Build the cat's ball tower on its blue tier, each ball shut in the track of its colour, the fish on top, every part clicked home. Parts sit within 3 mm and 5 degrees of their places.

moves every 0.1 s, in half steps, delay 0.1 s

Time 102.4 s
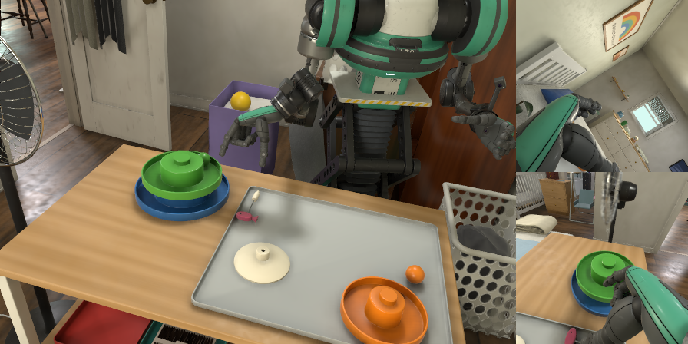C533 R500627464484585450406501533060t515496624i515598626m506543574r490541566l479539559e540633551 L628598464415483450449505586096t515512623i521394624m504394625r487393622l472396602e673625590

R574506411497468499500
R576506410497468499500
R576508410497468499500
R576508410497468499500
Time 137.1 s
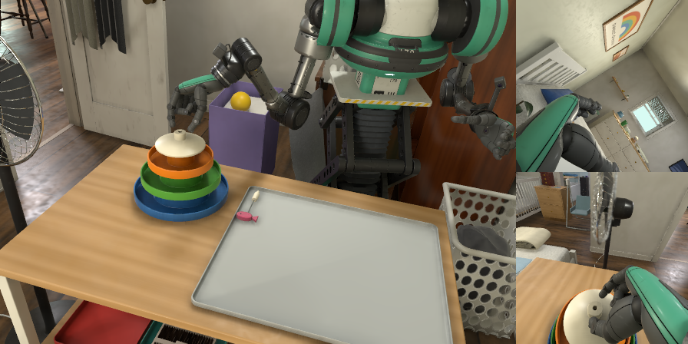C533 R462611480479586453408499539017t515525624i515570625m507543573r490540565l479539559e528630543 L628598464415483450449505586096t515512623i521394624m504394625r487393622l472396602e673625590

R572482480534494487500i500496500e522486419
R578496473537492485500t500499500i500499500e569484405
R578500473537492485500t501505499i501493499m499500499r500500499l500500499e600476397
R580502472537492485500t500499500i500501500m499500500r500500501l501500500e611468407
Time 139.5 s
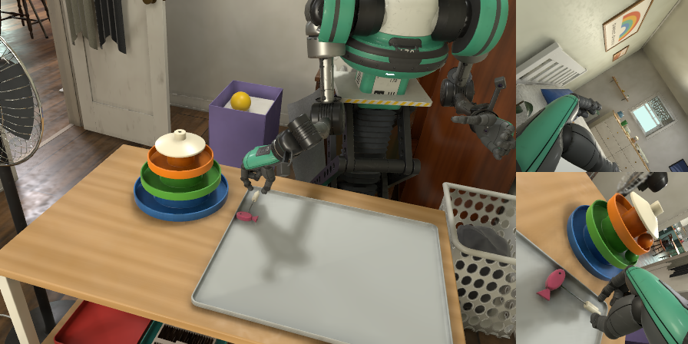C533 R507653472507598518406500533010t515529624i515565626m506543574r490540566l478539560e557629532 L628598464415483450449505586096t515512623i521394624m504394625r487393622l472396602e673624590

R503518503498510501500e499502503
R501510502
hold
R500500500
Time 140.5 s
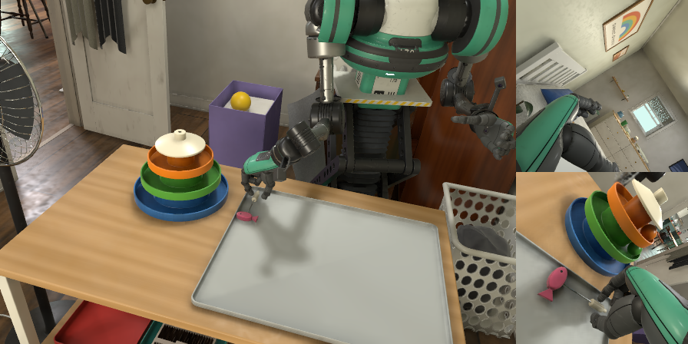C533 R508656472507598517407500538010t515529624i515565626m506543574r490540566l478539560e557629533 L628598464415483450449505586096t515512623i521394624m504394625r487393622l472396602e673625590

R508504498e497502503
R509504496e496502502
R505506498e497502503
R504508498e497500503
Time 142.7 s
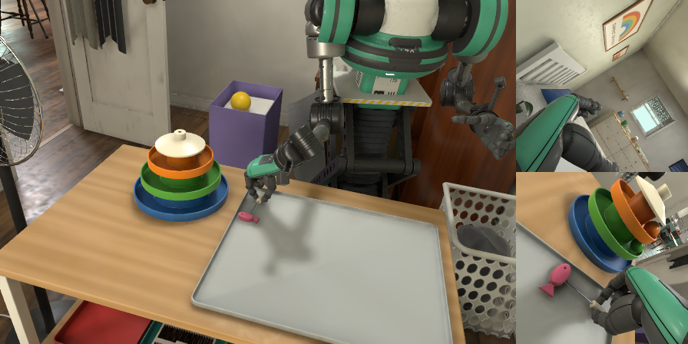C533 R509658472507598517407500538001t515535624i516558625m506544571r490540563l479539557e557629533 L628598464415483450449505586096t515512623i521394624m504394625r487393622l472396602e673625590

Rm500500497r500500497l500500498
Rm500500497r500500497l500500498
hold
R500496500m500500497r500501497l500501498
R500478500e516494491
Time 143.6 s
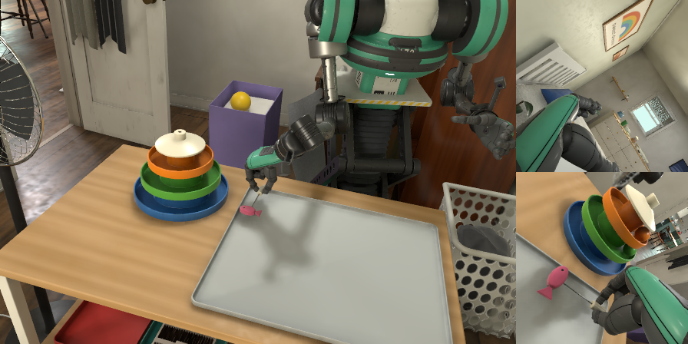C533 R509647472507599516407500537001t515535624i516558625m506544564r490541557l478541552e564626528 L628598464415483450449505586096t515512623i521394624m504394625r487393622l472396602e673625590

R478392506484504509500e518480468
R473390508480504514500m500500499r499501499e505484472
R471392509478504514500
R467404511474504516500e480496481
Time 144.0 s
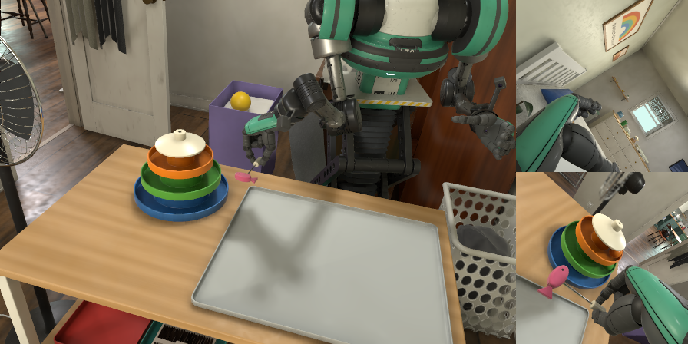C533 R504625473501600504408499540001t515535624i516558625m506545563r490542556l478542551e565623522 L628598464415483450449505586096t515512623i521394624m504394625r487393622l472396602e673624590

R463418510469506519500e469504490
R461436511467506519500e463512506
R461454511467506519500e462518517
R461472511467506519500e462522533
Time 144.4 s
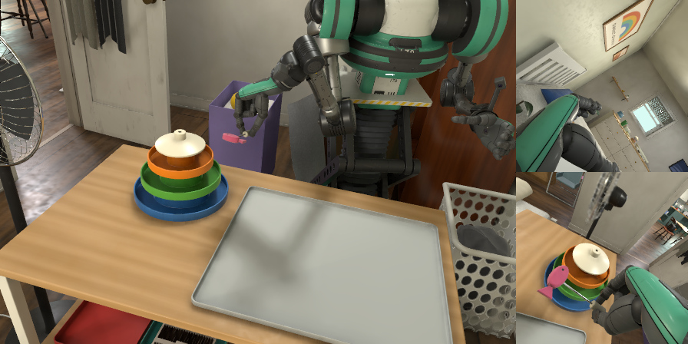C533 R497610474488598483410496544001t515535624i516558625m506545563r490542556l478542551e559624522 L628598464415483450449505586096t515512623i521394624m504394625r487393622l472396602e673625590

R461486511467506519500e464526545
R461494511466506518500e465526558
R461500511466506518500e466526566
R461502511465506520500e470524573
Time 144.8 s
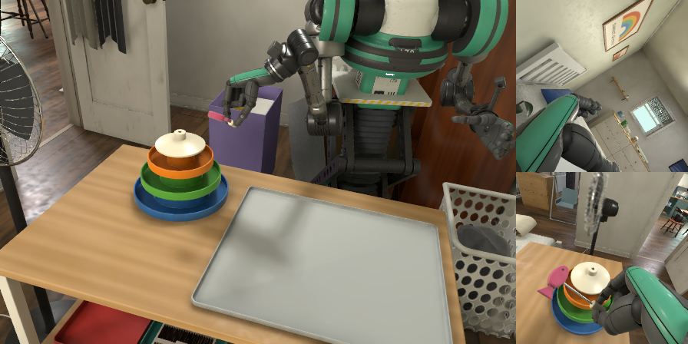C533 R488606475474589462413496548001t515535624i516558625m506545563r490542556l478542551e551629533 L628598464415483450449505586096t515512623i521394624m504394625r487393622l472396602e673624590

R460504509465506520500e472522579
R460506509467506519500e471516581
R458506510467506519500e470510584
R459508512467506519500e471506586
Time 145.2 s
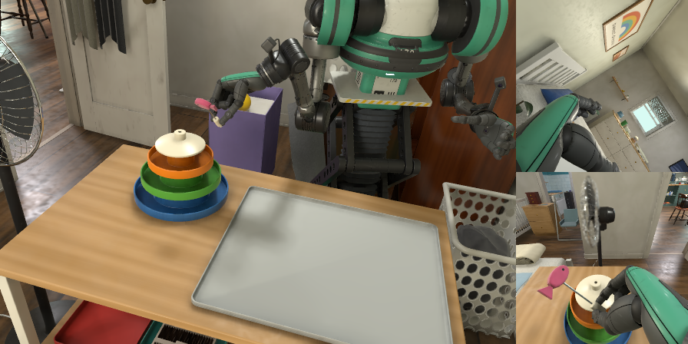C533 R480607476461573444415496553001t515535624i516558625m506545563r490542556l478542551e545633548 L628598464415483450449505586096t515512623i521394624m504394625r487393622l472396602e673624590

R461506511465504520500t503512496r500501500e473500585
R462506509464504518500e471496581
R460506509466506518500e471490575
R460508509467506519500e470486569
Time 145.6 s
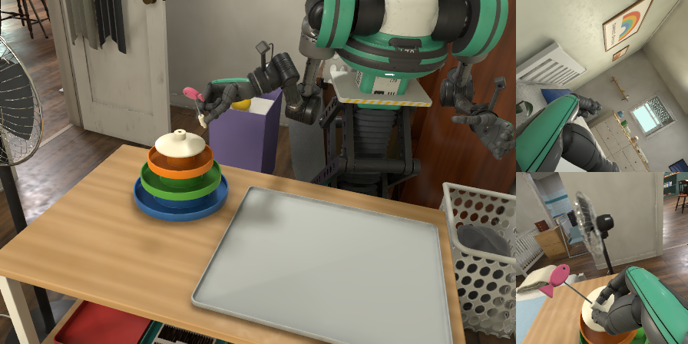C533 R471607478451552430418498557001t515535624i516558625m506545563r490543556l478542551e540632565 L628598464415483450449505586096t515512623i521394624m504394625r487393622l472396602e673625590

R460508509467506519500e472484563
R464508508469506519500e470482554
R468506506472504515500e469482543
R476506505479504512500e474486530
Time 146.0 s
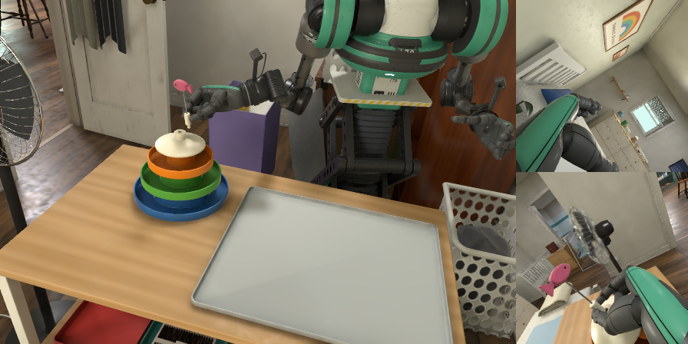C533 R463608479442529424420500560001t516535624i516558625m506545563r490543556l478542551e533629576 L628598464415483450449505586096t515512623i521394624m504394625r487393622l472396602e673624590

R482504504484502509500e482490517
Re491494509
R496500500496500502500
R500500500
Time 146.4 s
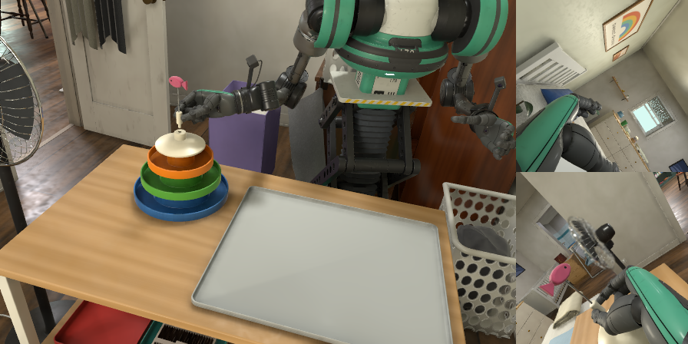C533 R460608480440519422421501561001t516535624i516558625m506545563r490543556l478542551e531628578 L628598464415483450449505586096t515512623i521394624m504394625r487393622l472396602e673625590

hold
hold
R500502500
R502506499e493496503
R502510499e488494508
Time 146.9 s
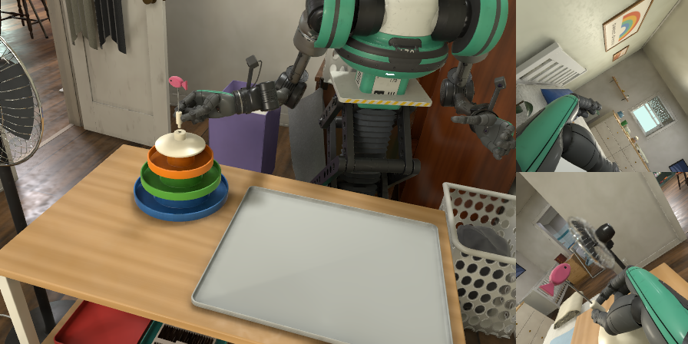C533 R460609480440519422421502561001t516535624i516558625m506545563r490543556l478542551e531627579 L628598464415483450449505586096t515512623i521394624m504394625r487393622l472396602e673625590

R502510499e486494508
R500510500e484494507
R500508500e485494507
R500510500e491496504
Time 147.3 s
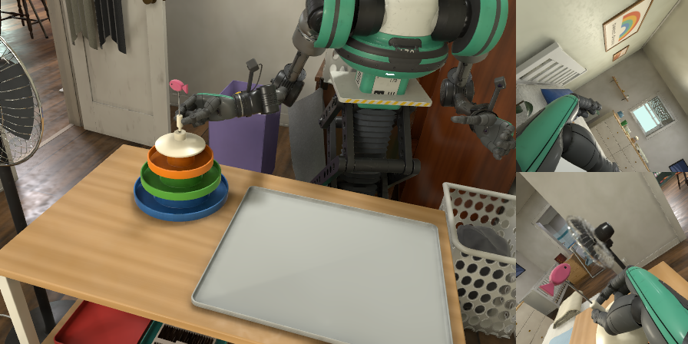C533 R460611479440518422421502561001t516535624i516558625m506545563r490543556l478542551e528626580 L628598464415483450449505586096t515512623i521394624m504394625r487393622l472396602e673625590

R500508500e499498503
R500510500e501500502
R500498500
hold
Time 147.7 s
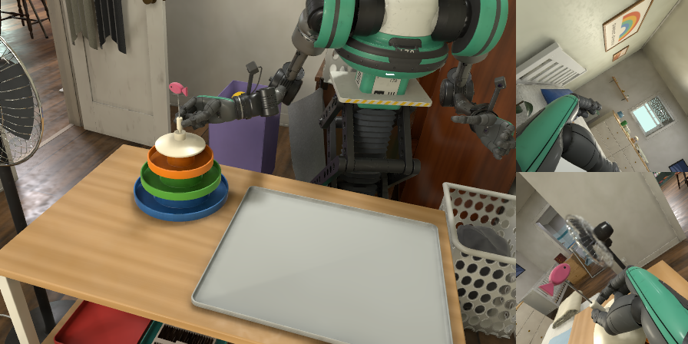C533 R460612480440519422421502561001t516535624i516558625m506545563r490543556l478542551e528626581 L628598464415483450449505586096t515512623i521394624m504394625r487393622l472396602e673625590

hold
hold
hold
hold
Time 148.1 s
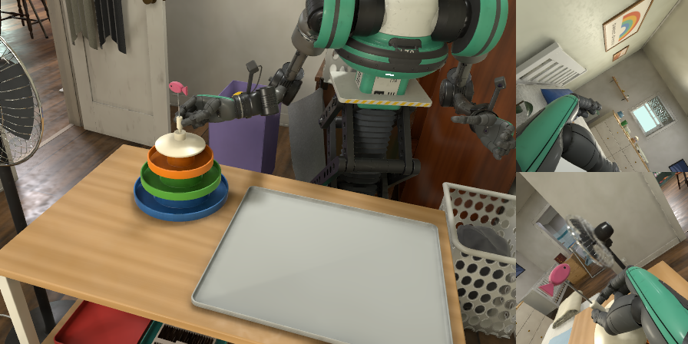C533 R460611480440519422421502561001t516535624i516558625m506545563r490543556l478542551e528626581 L628598464415483450449505586096t515512623i521394624m504394625r487393622l472396602e673625590

R500492500
R500486500
hold
hold
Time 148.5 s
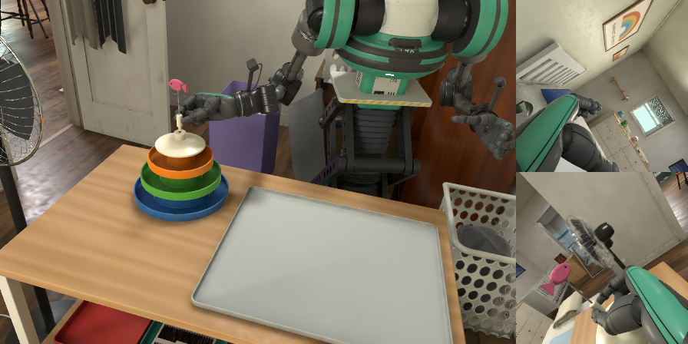C533 R460610480440519422421502561001t516535624i516558625m506545563r490543556l478542551e527626580 L628598464415483450449505586096t515512623i521394624m504394625r487393622l472396602e673625590

R500498500
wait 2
R500502500
R500506500
R501510502
R501512502
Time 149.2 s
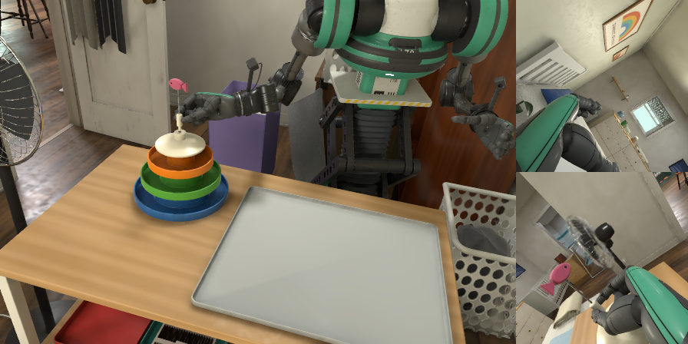C533 R460610480440519422421502561001t516535624i516558625m506545563r490543556l478542551e527626580 L628598464415483450449505586096t515512623i521394624m504394625r487393622l472396602e673625590

R500512500
R500510500
R500508500
hold
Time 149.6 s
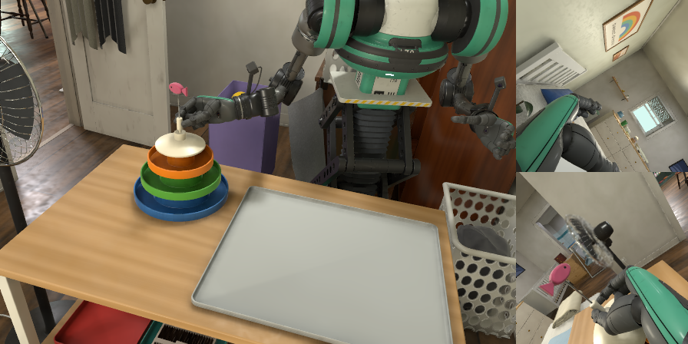C533 R460612480440519422421502561001t516535624i516558625m506545563r490543556l478542551e528626581 L628598464415483450449505586096t515512623i521394624m504394625r487393622l472396602e673625590

hold
hold
Rt501507498i501494498
R499500498t500501500i500499500
Rt500499500i500501500
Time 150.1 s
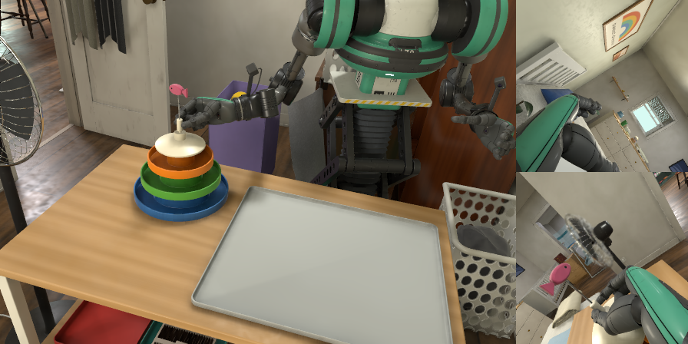C533 R460613480440519422421502561001t516535624i517559626m506545563r490543556l478542551e528626581 L628598464415483450449505586096t515512623i521394624m504394625r487393622l472396602e673625590

Rt500498500i500501500
R499498498t500498500i500502500
R498498496t500497500i499502500
Rt500505500i500494500m500499512r500497510l501497508
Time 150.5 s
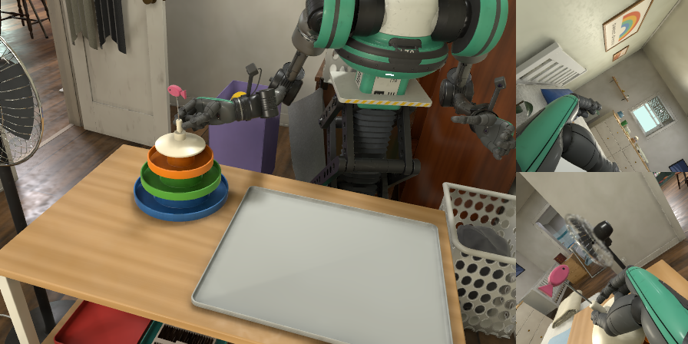C533 R460613479440519422421502561005t515533624i516561626m506545563r490543556l478542551e528626580 L628598464415483450449505586096t515512623i521394624m504394625r487393622l472396602e673625590

R499502498i500494500
Ri501493500
Rt501511496i502487495m500500501r500500501
Rt502523490i504475488m500500497r500500497l500501498
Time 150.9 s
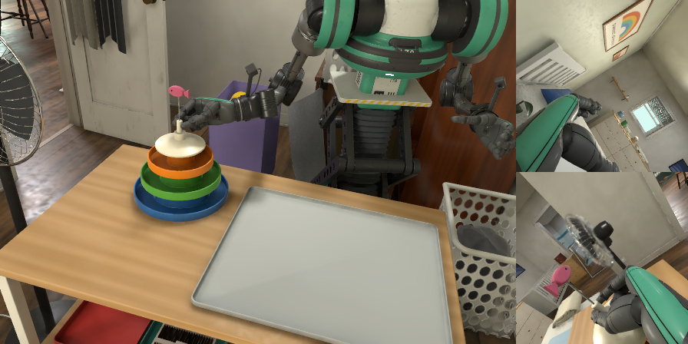C533 R460613479440518422421502561002t515534625i516559627m506544574r490540566l479539559e528626580 L628598464415482450449505586096t515512623i521394624m504394625r487393622l472396602e673625590

Rt504534483i507466480l501500497
Rt504533484i506467482m500500497r500500497l501501497
Ri505467482m500500497r500500497l501501497
Rm500500497
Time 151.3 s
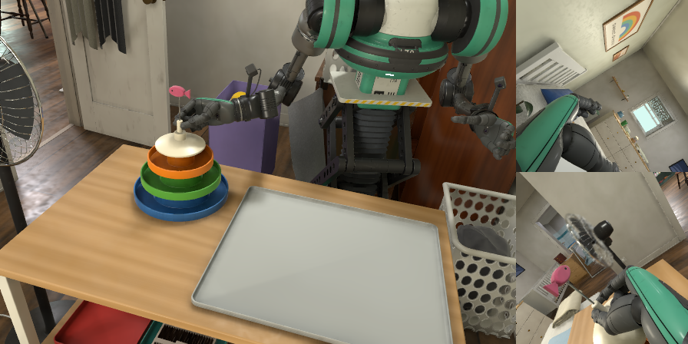C533 R460613479440519422421502561000t516536624i516557626m506544570r490540562l479539556e528626580 L628598464415483450449505586096t515512623i521394624m504394625r487393622l472396602e673625590

Rm500500497r500500497l500500498
Rm500500497r500501497l500500498
hold
R500504500m500500497r500501498l500501498
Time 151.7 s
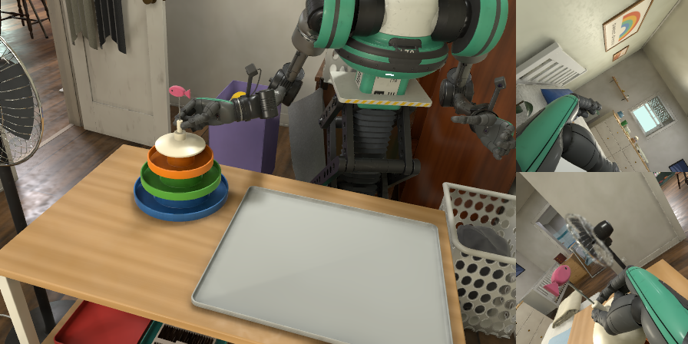C533 R460613479440519422421502561000t516536624i516557626m506544566r490541558l479540553e528626580 L628598464415483450449505586096t515512623i521394624m504394625r487393622l472396602e673625590

R500508500
R500512500
R500514500m500501498r500501499l500501499
R500518500e493496503
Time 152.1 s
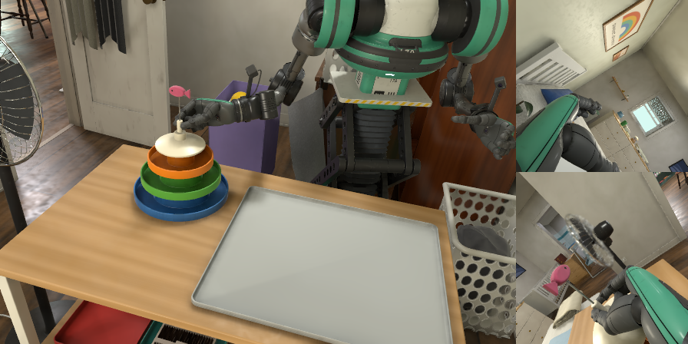C533 R460613479440518422421501561000t517536624i517557626m507544564r490541557l478541552e528626580 L628598464415482450449505586096t515512623i521394624m504394625r487393622l472396602e673625590

R500522500e487494506
R497524499t502532485r500501499e489494505
R497526499e499498503
R499528498e503500503
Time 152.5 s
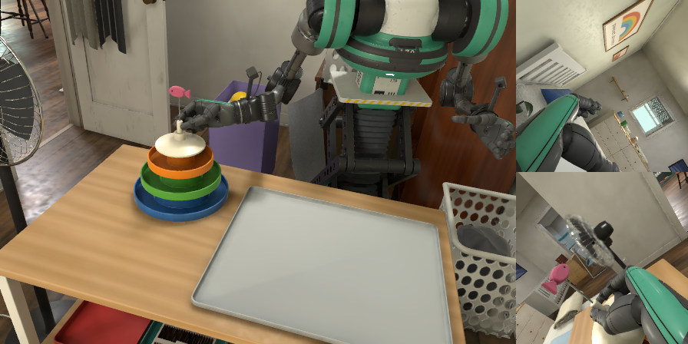C533 R460614479440517422421501561000t518536624i517557626m507545563r490542556l478542551e526625581 L628598464415482450449505586096t515512623i521394624m504394625r487393622l472396602e673625590

R499532498e505500502
R497500499501500497500
hold
hold
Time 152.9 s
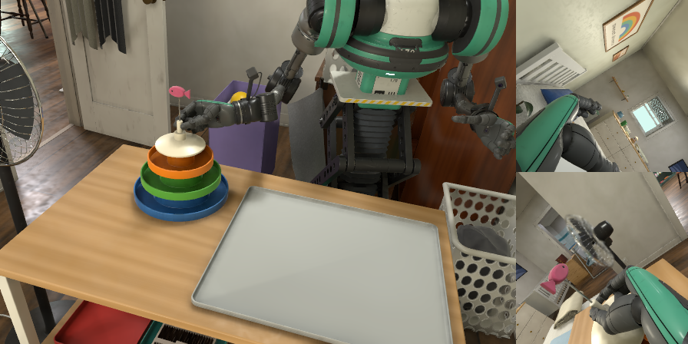C533 R460614479440517422421501561000t518536624i517557626m507545563r490543556l478542551e526625581 L628598464415483450449505586096t515512623i521394624m504394625r487393622l472396602e673625590

R499504498
hold
hold
R500500500500500500500t502532484
hold
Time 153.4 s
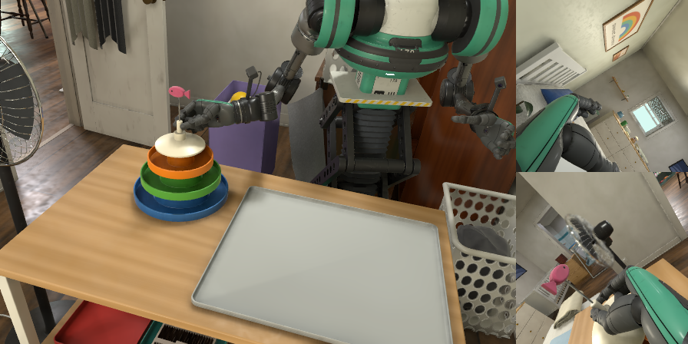C533 R460614479440517422421501561000t518536624i517558626m507545563r490543556l478542551e526625581 L628598464415482450449505586096t515512623i521394624m504394625r487393622l472396602e673625590

hold
hold
R500500500
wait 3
Rt502523490i504475489
Rt501507498i501492498
Rt500499500i500501500
Rt500499500i500501500
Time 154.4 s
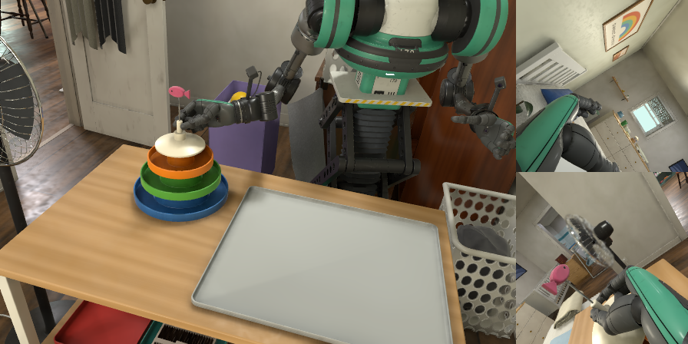C533 R460614479440517422421501561002t518535624i516559626m507545563r490543556l478542551e526625581 L628598464415483450449505586096t515512623i521394624m504394625r487393622l472396602e673625590

Rt500498500i500501500
Rt500498500i500502500
Rt499495500i499505499m500500502r500499502l500499501
Rt498496500m500499505r500499504l500499504
Rt498498500i499503499m500497506l500499503
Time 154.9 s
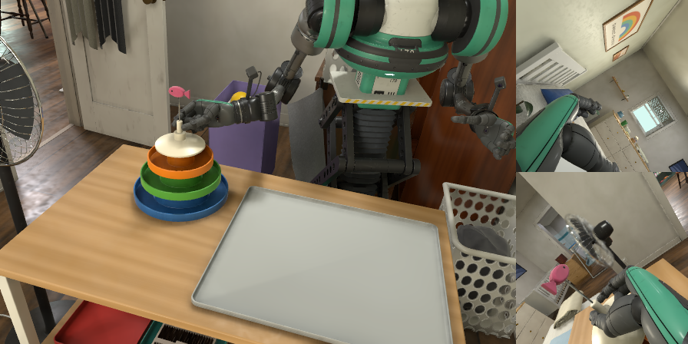C533 R460614479440517422421501561009t517530624i516564626m507544565r490542558l478541552e526625581 L628598464415483450449505586096t515512623i521394624m504394625r487393622l472396602e673625590

Rt498500500i499500500m500499506r500499506l501499505
R502498504t499497500i500503500m500501504
R511496515501500497500t499496500i500504500m500501504r500499505l500500503
R522494529503502497500i500503500r500500502l500500502e495484533
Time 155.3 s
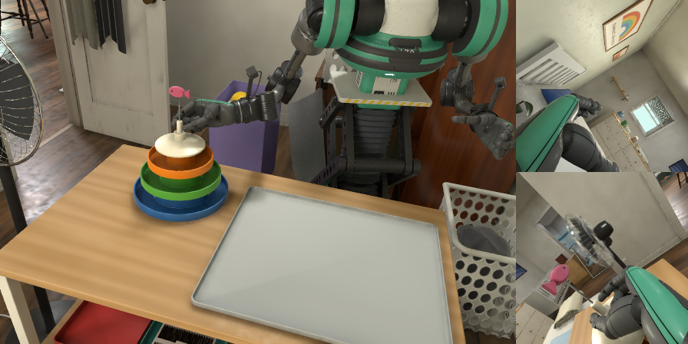C533 R461614480440518422421502561013t515527624i515567625m507544571r490540564l478540557e527625582 L628598464415483450449505586096t515512623i521394624m504394625r487393622l472396602e673625590

R534488546r500500502e491472552
R540482554m500500502e503468560
R540472554l500499501e504468557
R533466544e487466548
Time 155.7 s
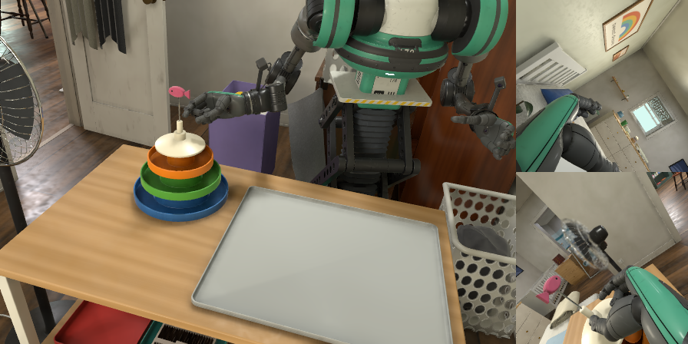C533 R468610490440519422421502561015t515525624i515568626m507543574r490540566l478539559e527619593 L628598464415483451449505586096t515512623i521394624m504394625r487393622l472396602e673624590

R520472524e481476526
Rl501500500
hold
hold
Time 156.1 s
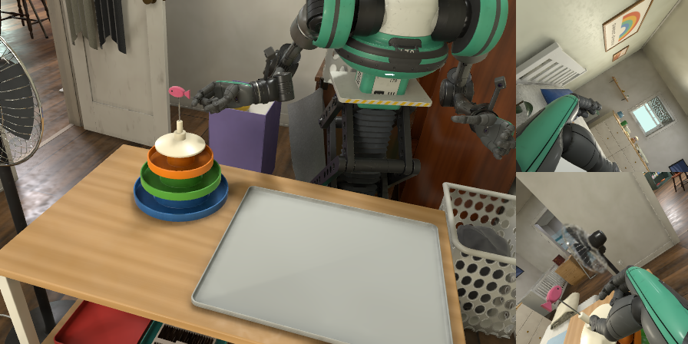C533 R471607493440519422421502561015t515525624i515568626m507543574r490540566l479539559e524616597 L628598464415483450449505586096t515512623i521394624m504394625r487393622l472396602e673625590

hold
R488494508500508500500
R474488516500516500500
R456482524500524500500
R444478532500532500500
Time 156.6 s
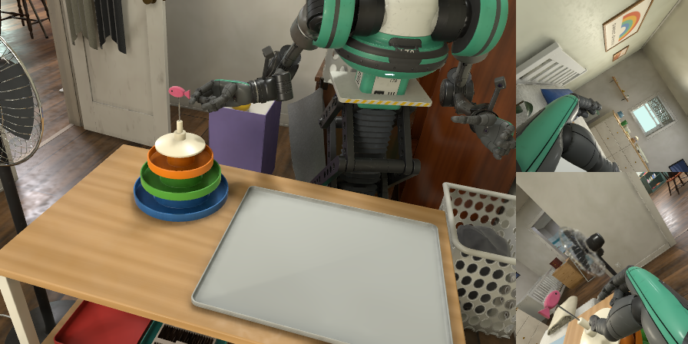C533 R467606495435519427426502567015t515525624i515568626m507543574r490540566l479539559e525618594 L628598464415483450449505586096t515512623i521394624m504394625r487393622l472396602e673625590

R438474537500536500500e488522455
R436472538500538500500e482520451
R439474535500536500500e479516450
R443476530500534500500e479514450
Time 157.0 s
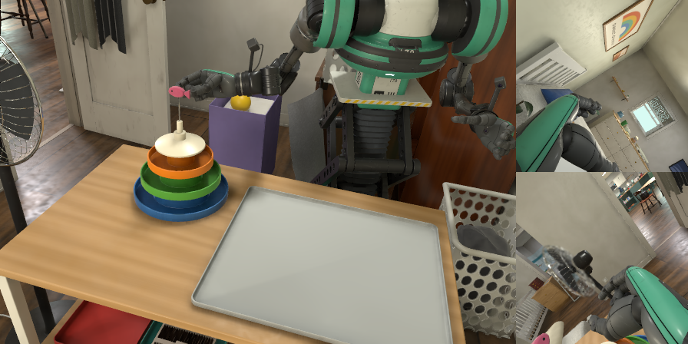C533 R454600503419519445444502583015t515525624i515568626m507543574r490540566l479539559e522622585 L628598464415483450449505586096t515512623i521394624m504394625r487393622l472396602e673625590

R456482524501526502500e480510461
R471488518501518502500e486506474
R484494509500510500500e492502486
hold
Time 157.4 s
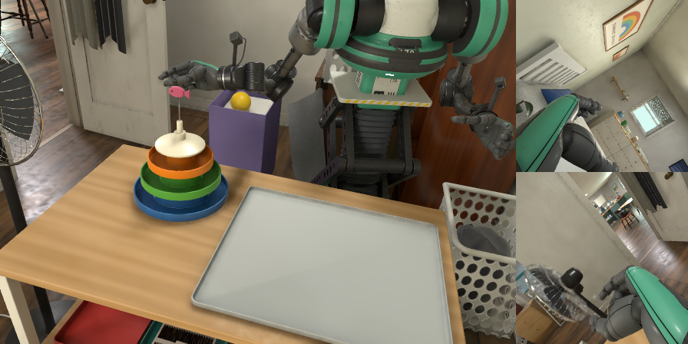C533 R445597509411519459458502591015t515525624i515568626m507543574r490540566l479539559e519623579 L628598464415483450449505586096t515512623i521394624m504394625r487393622l472396602e673625590

hold
hold
hold
hold
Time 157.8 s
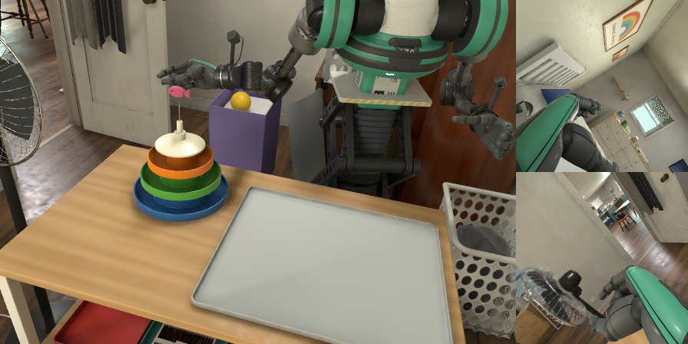C533 R445597509411519459459502591015t515525624i515568626m507543574r490540566l479539559e519623579 L628598464415483450449505586096t515512623i521394624m504394625r487393622l472396602e673625590

hold
hold
hold
hold
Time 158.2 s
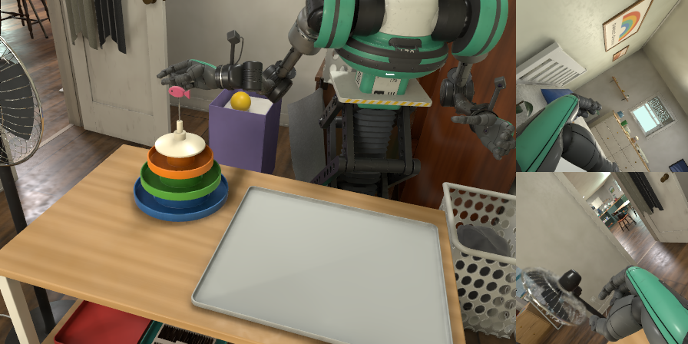C533 R445597509411519459459502591015t515525624i515568626m507543574r490540566l479539559e519623579 L628598464415483450449505586096t515512623i521394624m504394625r487393622l472396602e673625590

hold
hold
hold
hold
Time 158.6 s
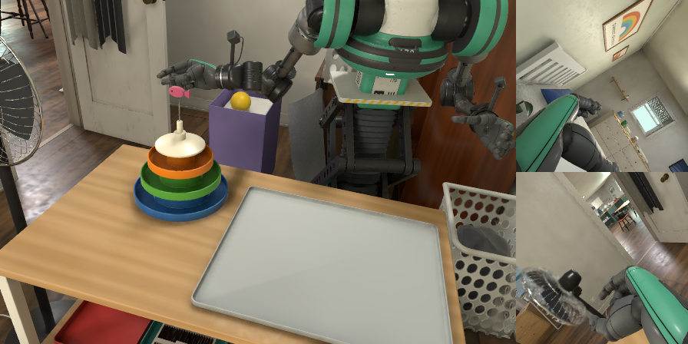C533 R445597509411519459459502591015t515525624i515568626m507543574r490540566l479539559e519623579 L628598464415483450449505586096t515512623i521394624m504394625r487393622l472396602e673625590

done
